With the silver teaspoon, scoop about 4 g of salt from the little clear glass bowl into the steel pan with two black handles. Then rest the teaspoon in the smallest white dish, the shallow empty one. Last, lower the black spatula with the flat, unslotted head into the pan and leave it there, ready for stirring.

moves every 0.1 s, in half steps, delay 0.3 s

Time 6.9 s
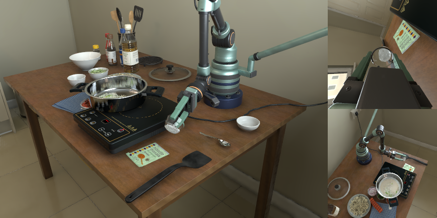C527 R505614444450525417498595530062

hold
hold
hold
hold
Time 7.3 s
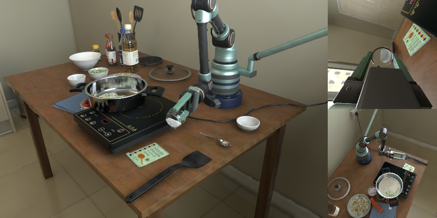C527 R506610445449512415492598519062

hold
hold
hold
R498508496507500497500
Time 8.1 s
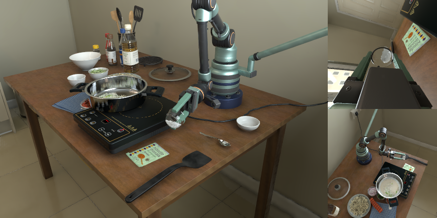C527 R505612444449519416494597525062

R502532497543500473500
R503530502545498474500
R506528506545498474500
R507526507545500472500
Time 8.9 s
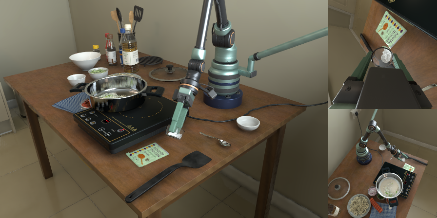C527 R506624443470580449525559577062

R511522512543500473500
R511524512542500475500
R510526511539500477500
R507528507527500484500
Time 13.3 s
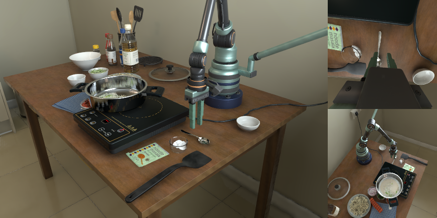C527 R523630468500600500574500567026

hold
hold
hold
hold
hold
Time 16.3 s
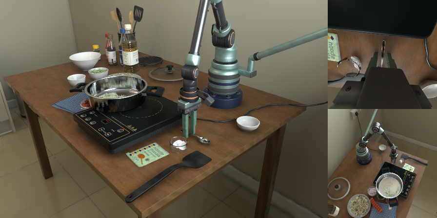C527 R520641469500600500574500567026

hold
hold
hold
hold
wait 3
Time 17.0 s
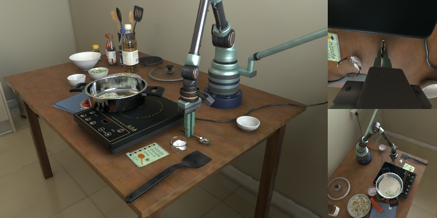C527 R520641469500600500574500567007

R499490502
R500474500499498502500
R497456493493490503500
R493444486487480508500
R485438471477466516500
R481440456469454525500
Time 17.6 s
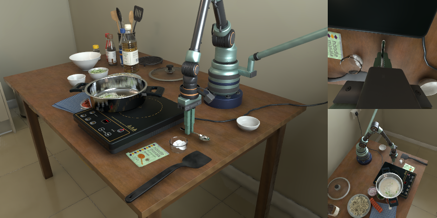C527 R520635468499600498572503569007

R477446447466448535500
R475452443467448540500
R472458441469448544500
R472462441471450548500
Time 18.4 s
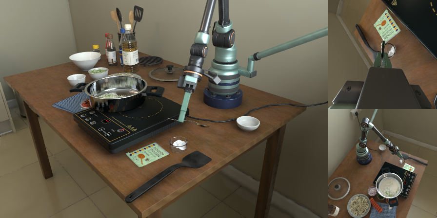C527 R510614447469578445495556583007

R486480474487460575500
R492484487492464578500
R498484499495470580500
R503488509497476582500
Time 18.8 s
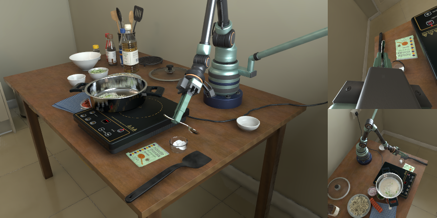C527 R506609438458549424441548564007

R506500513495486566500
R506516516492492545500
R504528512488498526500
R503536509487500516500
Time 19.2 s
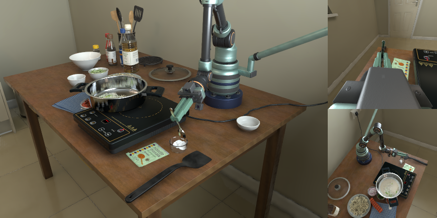C527 R507608440452521415414508550007

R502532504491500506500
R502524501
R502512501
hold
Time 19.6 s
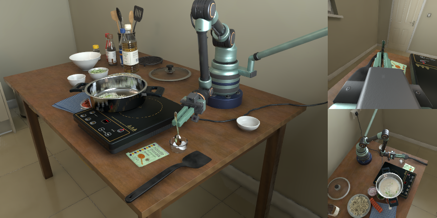C527 R507615442451507413413500549007

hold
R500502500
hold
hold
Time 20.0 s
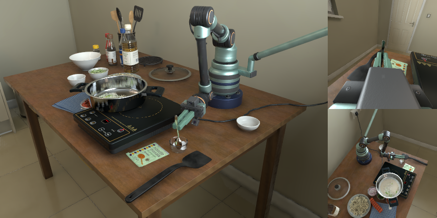C527 R507616442451507413413500549007

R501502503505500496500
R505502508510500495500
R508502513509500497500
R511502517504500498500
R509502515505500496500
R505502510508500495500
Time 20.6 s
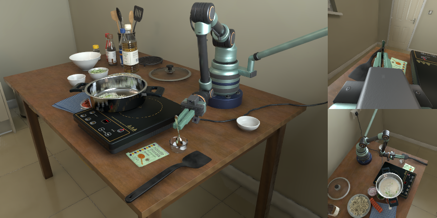C527 R508616443451513414413500549007

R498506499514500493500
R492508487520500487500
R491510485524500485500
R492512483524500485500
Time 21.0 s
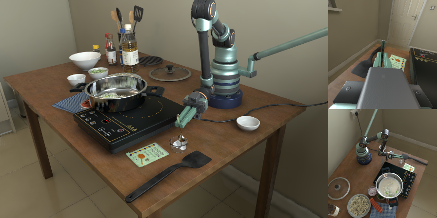C527 R509617445452520415413500549007

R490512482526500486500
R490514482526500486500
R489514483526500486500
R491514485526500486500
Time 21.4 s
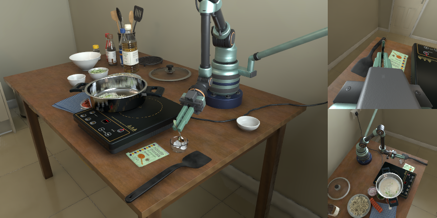C527 R507619441455541421413500549007

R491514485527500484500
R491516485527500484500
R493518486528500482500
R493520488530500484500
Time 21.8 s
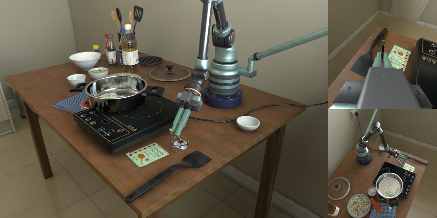C527 R505622438461561431413500549007

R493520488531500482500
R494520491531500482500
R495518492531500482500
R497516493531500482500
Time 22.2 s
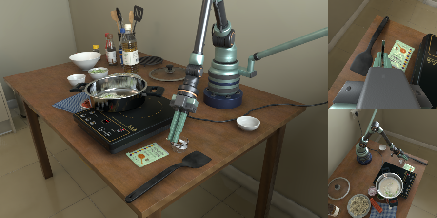C527 R503626435470579447413500549007

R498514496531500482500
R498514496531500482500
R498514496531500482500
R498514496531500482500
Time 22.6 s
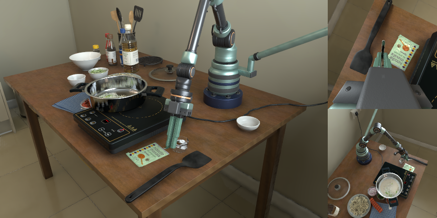C527 R502630433482593467413500549007

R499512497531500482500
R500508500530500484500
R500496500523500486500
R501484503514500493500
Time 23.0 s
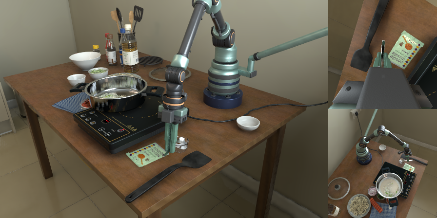C527 R502633432495599491413500549007

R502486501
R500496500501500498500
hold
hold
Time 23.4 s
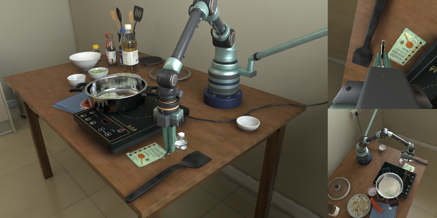C527 R502631432501600503413500549007

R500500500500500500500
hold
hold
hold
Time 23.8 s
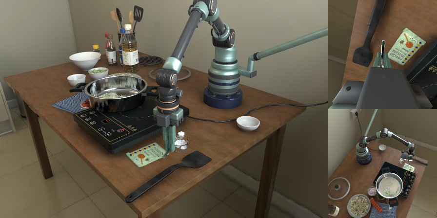C527 R502631432502600503413500549007

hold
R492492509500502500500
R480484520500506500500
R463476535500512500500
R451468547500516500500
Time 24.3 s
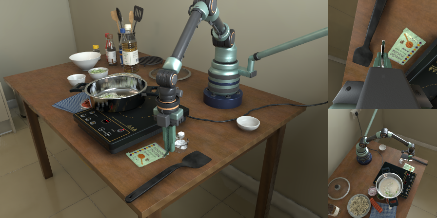C527 R502631432502600503413500549007

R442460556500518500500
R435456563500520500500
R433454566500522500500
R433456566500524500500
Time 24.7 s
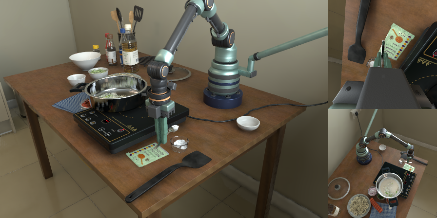C527 R493625441502600502418500557007

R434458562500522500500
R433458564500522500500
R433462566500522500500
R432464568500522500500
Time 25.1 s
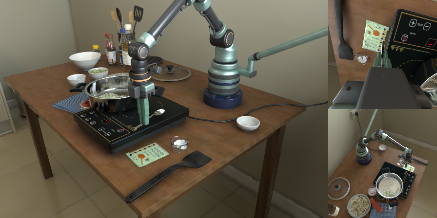C527 R478615455502600502429500571007

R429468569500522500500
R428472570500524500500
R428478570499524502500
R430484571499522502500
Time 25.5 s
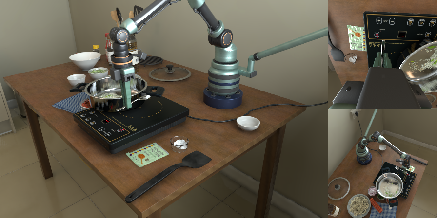C527 R463606470502600501442500581007

R429490573499520502500
R426496574499520502500
R426502574499520502500
R429506573500520504500
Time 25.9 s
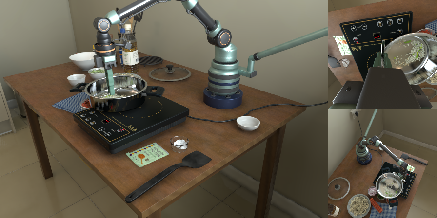C527 R447602485502600501457500590007

R441504562498516511500
R451502549495512518500
R472496525493506529500
R488492507490502537500
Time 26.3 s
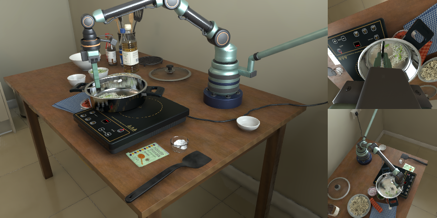C527 R431602501499600500471500596007

R497490501490502541500
R504488500489500546500
R509486501487500549500
R512484503488500552500
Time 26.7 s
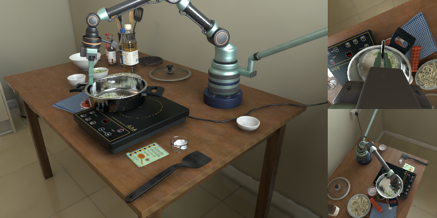C527 R425601506476597494475500597007

R515482503487500553500
R521482504487500553500
R524484506487500553500
R524486506489500550500
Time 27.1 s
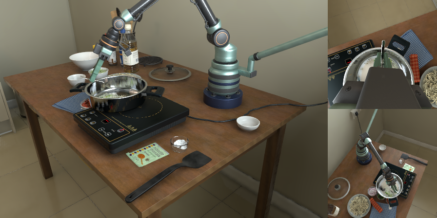C527 R428598506441580485475500597007

R523486505490500541500
R518488505492500531500
R512492503496500521500
R504496500498500511500
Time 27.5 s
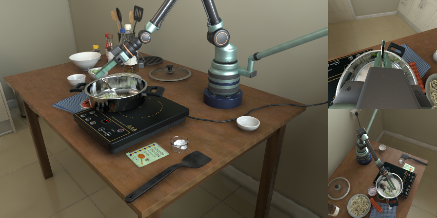C527 R433595508416550479475500597007

hold
hold
hold
hold
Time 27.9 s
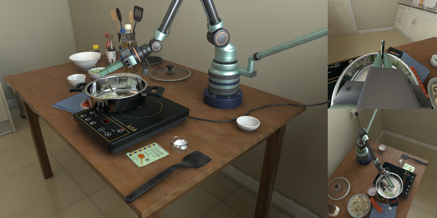C527 R435593508410538477475500597007

hold
hold
hold
hold
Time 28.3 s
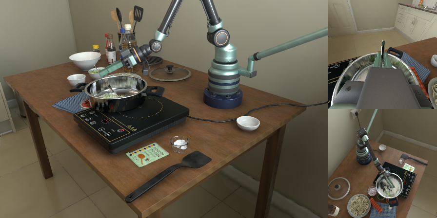C527 R435593508410538477475500597007

R509492487501496503500
R518484469501492503500
R531470449500486504500
R547460428500482504500
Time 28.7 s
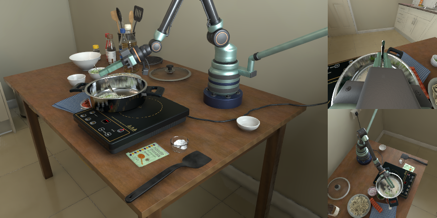C527 R435593508410538477475500597007

R560456410501476506500
R570462400500472507500
R574478393499470509500
R577496388499468509500
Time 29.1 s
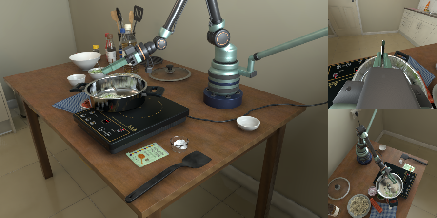C527 R444586495412535467464499593007

R579518389496468509500
R579538396495470508500
R582552403493470507500
R586558411494472506500
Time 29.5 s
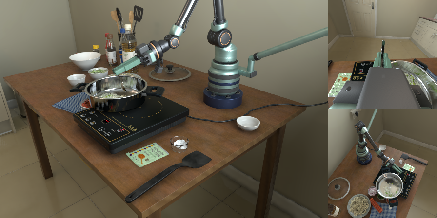C527 R459582474420529448445496583007

R592560421492472505500
R599560428493472503500
R609556439493472500500
R611548450493472500500
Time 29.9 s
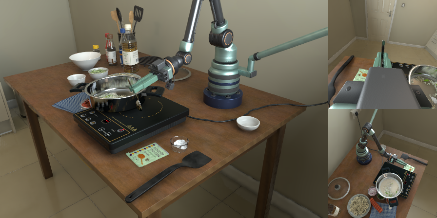C527 R477593454431522431429496570007

R597542465494476498500
R574540479496482495500
R539546487497492493500
R509550494495498492500
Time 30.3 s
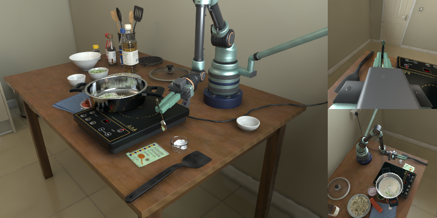C527 R499605443446517418416499555007

R499540497
R497528501499500497500
R499514502
hold
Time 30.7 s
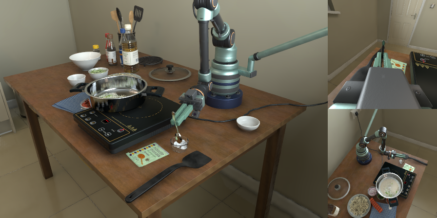C527 R506614441451517414414505550007

hold
hold
R492500495497502493500
R488500490494504487500
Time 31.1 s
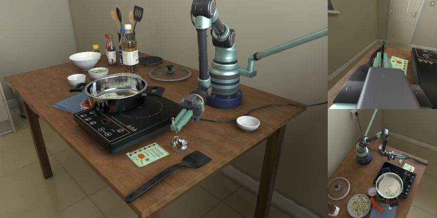C527 R506617441451517415414505550007

R486502496489506481500
R486504503486508474500
R488508511485510469500
R489508517484512466500
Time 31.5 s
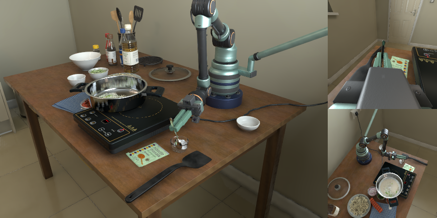C527 R504617439451518415415513552007

R491510521487512468500
R497508519493510474500
R506502513507502493500
R514498504522492510500
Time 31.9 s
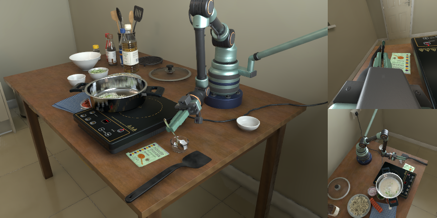C527 R502618442448520417426538555007

R519496496529486521500
R518496490530482527500
R515498488533482526500
R511502486534482522500
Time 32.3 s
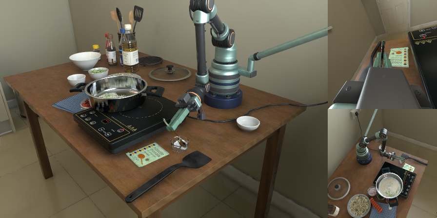C527 R503619444450529419426534558007

R504508483532486509500
R496512481529494495500
R492514483528498487500
R492516483529498485500
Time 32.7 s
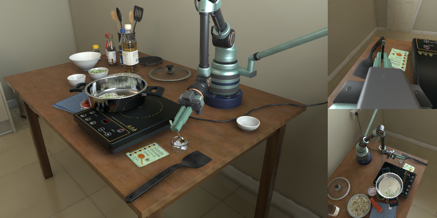C527 R506619442454540421415507552007

R491516485529498485500
R492516487527500484500
R493518488528500482500
R493520488528500482500
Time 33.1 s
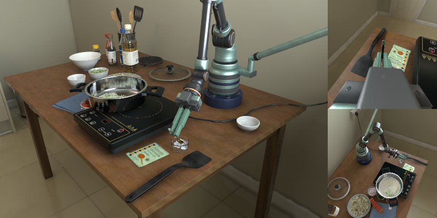C527 R505622438461560431414503551007

R495520490530500484500
R495520492531498482500
R498516492533496483500
R500516493531496485500
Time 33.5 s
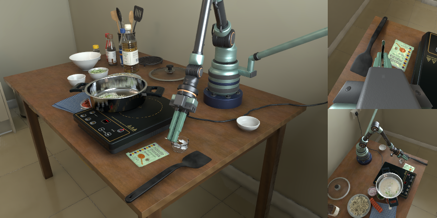C527 R503626435469578446415502552007

R502514494530496484500
R500514496530496484500
R498514496531498482500
R498512496531500482500
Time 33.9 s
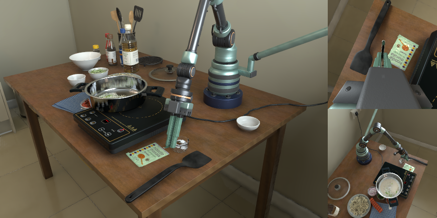C527 R502630433481592466413500550007

R499510497530500484500
R500508500528500482500
R500496500522500488500
R501484503513500492500
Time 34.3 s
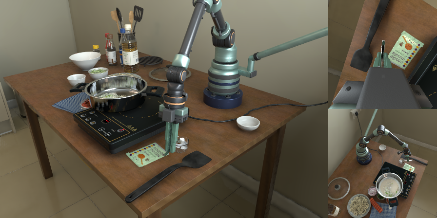C527 R502632432494599488413500549007

R501486503
R500494500501500498500
hold
hold
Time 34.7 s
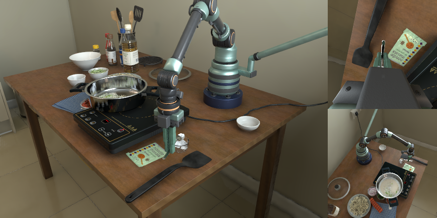C527 R502631432501600502413500549007

R500502500500500500500
hold
R500500500
hold
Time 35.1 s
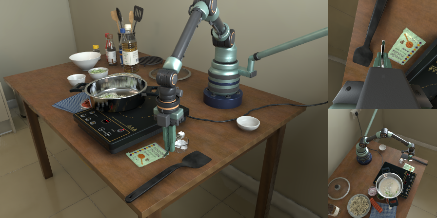C527 R502631432502600503413500549007

hold
R492492509500504500500
R480484520500506500500
R463476535500510500500
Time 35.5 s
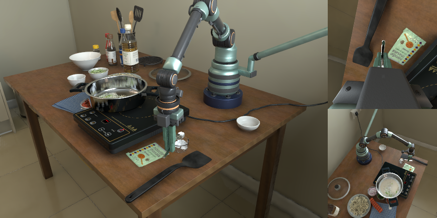C527 R502631432502600503413500549007

R451468547500516500500
R441460557500520500500
R436456561500520500500
R434456565500522500500
